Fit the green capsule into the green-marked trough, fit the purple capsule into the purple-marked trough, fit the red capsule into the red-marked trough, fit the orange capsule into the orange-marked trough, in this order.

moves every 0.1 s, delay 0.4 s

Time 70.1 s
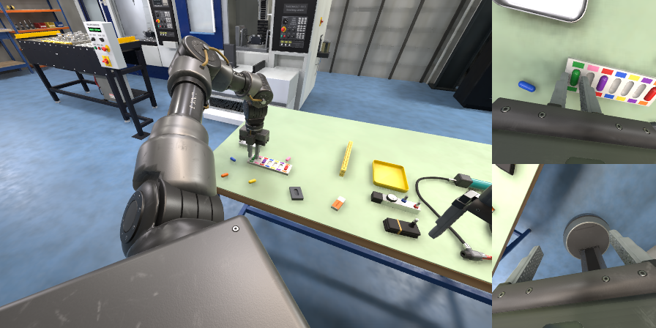C538 R584576282500600500543500410110e568482218 L506627419500600500590500456020e467529378

L503503498
hold
hold
hold
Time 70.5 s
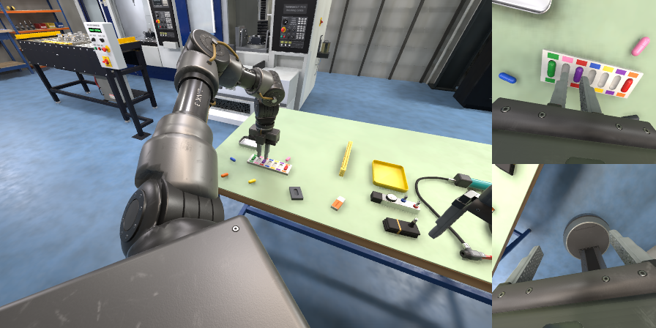C538 R584576282500600500543500410110e567482219 L516624415499600500590501456020e473527378

hold
L500503500
L501507500500501500500
L501509500
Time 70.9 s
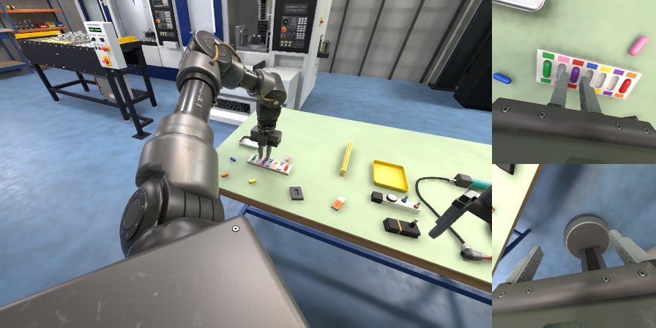C538 R584576282500600500543500410110e568482219 L517625414500600500590500456020e474527378

L501508500
L500505500
L500503499
hold
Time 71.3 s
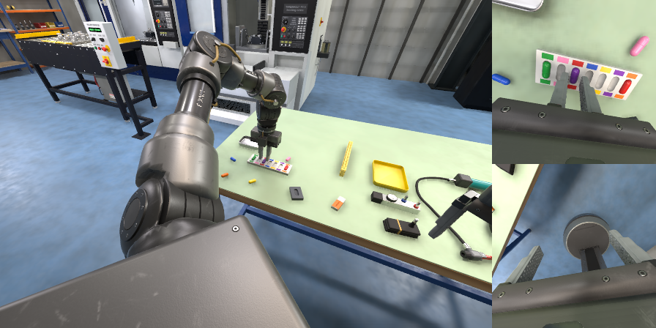C538 R584576282500600500543500410110e568482219 L517626414500600500590500456020e475527379

hold
hold
L500500500500500500490
hold
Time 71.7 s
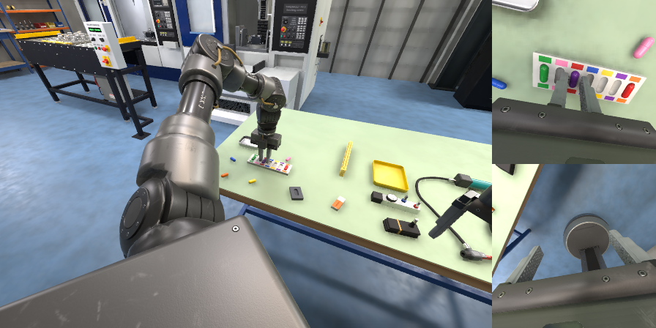C538 R584576282500600500543500410110e568482218 L517629414500600500589500455020e475529379

hold
hold
hold
hold
L500493500
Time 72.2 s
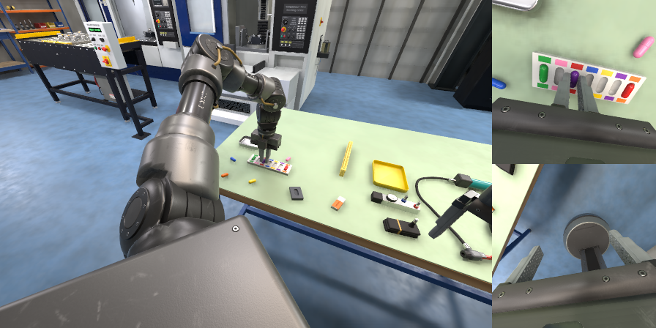C538 R584576282500600500543500410110e568482219 L517629414500600500589500455012e475529379

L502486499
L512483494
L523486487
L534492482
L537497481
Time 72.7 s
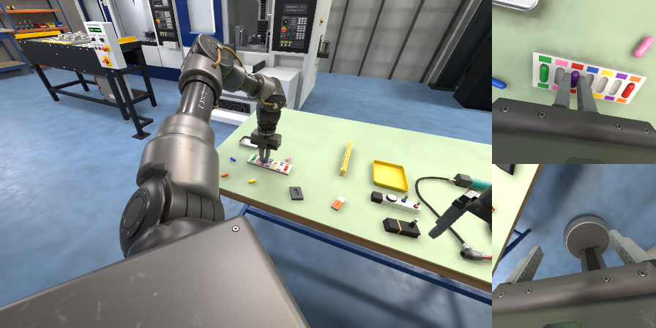C538 R584576282500600500543500410110e568482218 L517628414500600500589500455012e475528379

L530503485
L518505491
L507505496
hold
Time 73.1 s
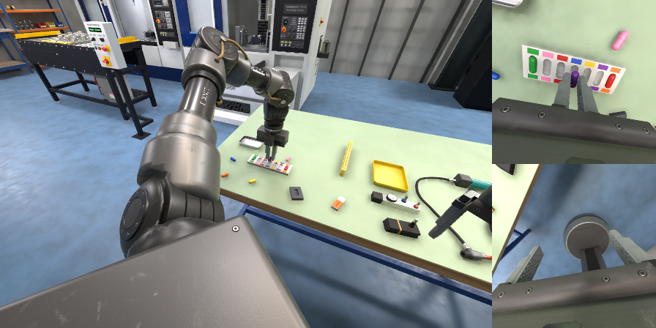C538 R584576282500600500543500410110e568482219 L525623410500600500589500455013e479525378

hold
hold
L501503500
L500507500
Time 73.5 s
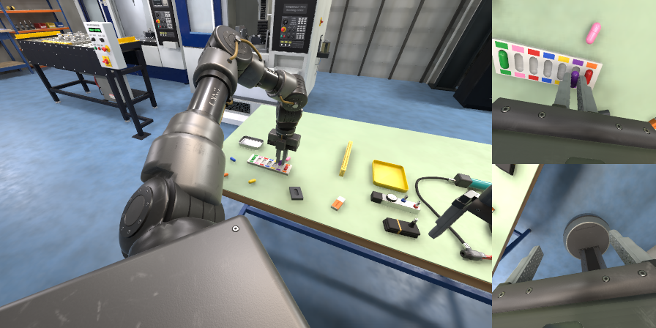C538 R584576282500600500543500410110e568482219 L533624406499600500589500455012e486525377

L500510500
L500509500
L500506499
L500503499500500500503
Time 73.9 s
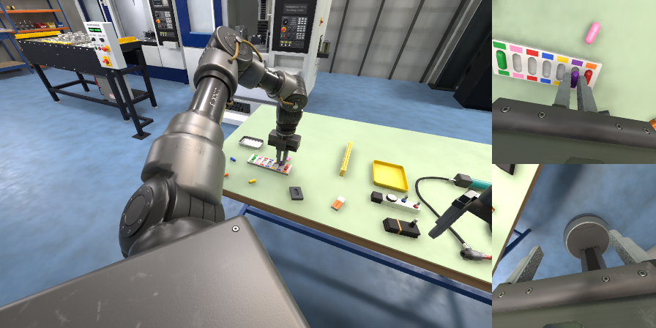C538 R584576282500600500543500410110e568482219 L533625406500600500589500455012e486525377

hold
L500500500
hold
hold
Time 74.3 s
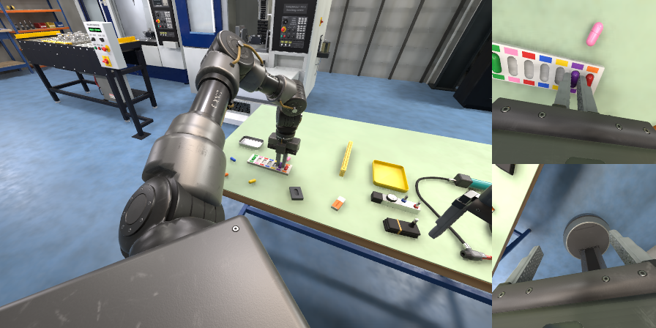C538 R584576282500600500543500410110e568482218 L533629406500600500589500455012e487527378

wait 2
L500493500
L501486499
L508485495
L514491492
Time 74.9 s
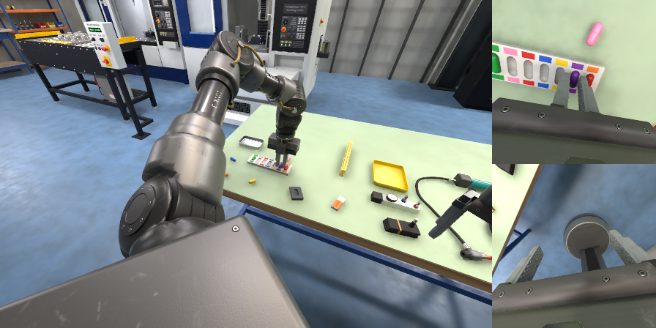C538 R584576282500600500543500410110e568482219 L533629406500600500589500455015e487527378

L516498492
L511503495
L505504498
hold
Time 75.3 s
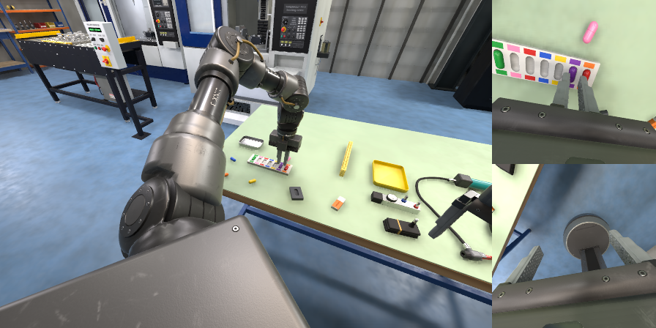C538 R584576282500600500543500410110e568482219 L535624405500600500589500455015e487525377

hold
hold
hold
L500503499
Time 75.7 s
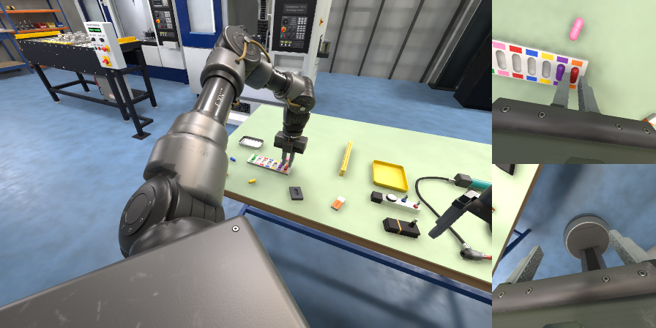C538 R584576282500600500543500410110e568482218 L539625403500600500589500455015e491525376

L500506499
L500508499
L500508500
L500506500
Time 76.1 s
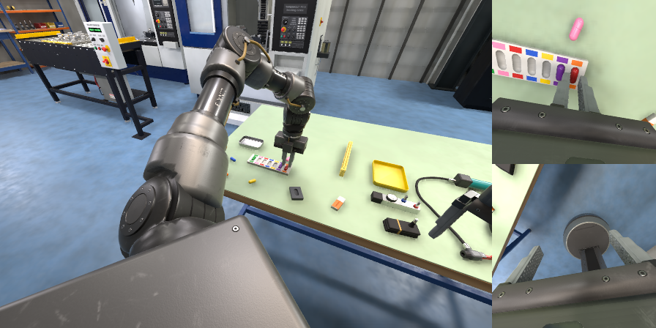C538 R584576282500600500543500410110e568482219 L539625403500600500589500455015e491525376

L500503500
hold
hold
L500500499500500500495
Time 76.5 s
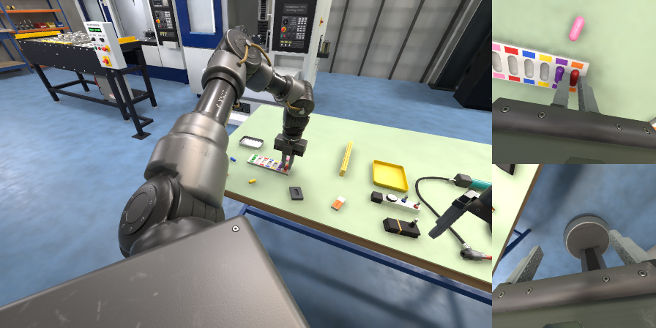C538 R584576282500600500543500410110e568482219 L539628403500600500589500455015e491526377

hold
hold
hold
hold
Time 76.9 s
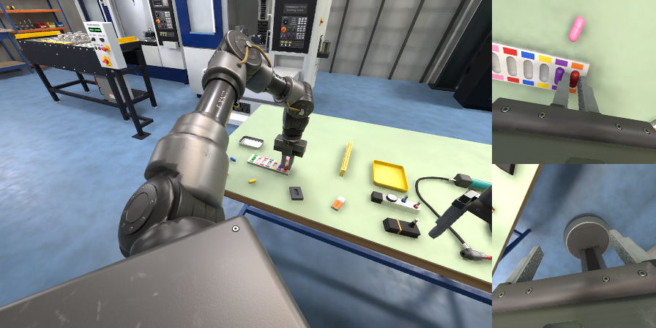C538 R584576282500600500543500410110e568482219 L539629403500600500589500455015e492527377

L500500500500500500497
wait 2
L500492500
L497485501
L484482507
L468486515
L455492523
